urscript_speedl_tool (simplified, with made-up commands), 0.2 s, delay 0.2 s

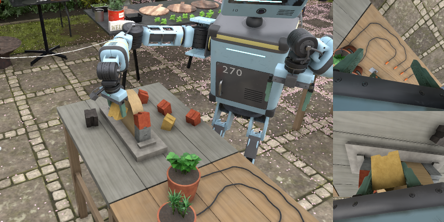R -179 756 1140, 12 98 16, -78 -1 62, 55. L 416 553 918, 0 100 0, 90 0 -45, 110. Base. Camera 1771, 2 55 84, 100 -3 0

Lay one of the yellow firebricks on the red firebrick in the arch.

right: speedl(in_tool([-0.023, -0.026, -0.046, -0.11, 0.13, -0.70]), a=5)
right: rq_move(151)
left: speedl(in_tool([0.000, 0.000, 0.000, 0.00, 0.00, 0.00]), a=5)
left: rq_move(0)
set_base([0.000, 0.000, 0.00])
